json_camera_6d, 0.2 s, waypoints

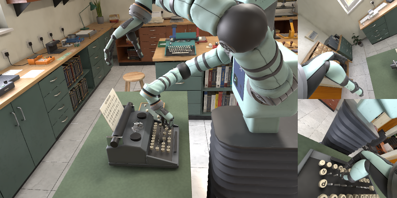R 88 142 1155, -1 86 51, 83 29 -48, 6, tips 13 26 104, 13 53 105, 5 37 56. L -69 -121 684, 7 89 46, 92 -24 32, 81, tips 13 10 103, 18 -89 104, 3 -90 105. Base. Camera 746, -7 -89 -46
{"right": {"position": [0.088, 0.142, 1.155], "rotation": [0.564, -0.416, 0.713, 0.826, 0.293, -0.482], "gripper": 0.006, "thumb": [0.013, 0.026, 0.104], "index": [0.013, 0.053, 0.105], "middle": [0.005, 0.037, 0.056]}, "left": {"position": [-0.069, -0.121, 0.684], "rotation": [-0.392, -0.399, 0.829, 0.917, -0.237, 0.319], "gripper": 0.081, "thumb": [0.013, 0.010, 0.103], "index": [0.018, -0.089, 0.104], "middle": [0.003, -0.090, 0.105]}, "base": [0.000, 0.000, 0.000]}

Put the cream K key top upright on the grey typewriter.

{"right": {"position": [0.091, 0.144, 1.150], "rotation": [0.564, -0.412, 0.716, 0.826, 0.274, -0.493], "gripper": 0.004, "thumb": [0.013, 0.027, 0.104], "index": [0.013, 0.052, 0.105], "middle": [0.005, 0.037, 0.056]}, "left": {"position": [-0.069, -0.120, 0.683], "rotation": [-0.382, -0.399, 0.834, 0.921, -0.235, 0.309], "gripper": 0.081, "thumb": [0.013, 0.010, 0.103], "index": [0.018, -0.089, 0.104], "middle": [0.003, -0.090, 0.105]}, "base": [0.000, 0.000, 0.001]}
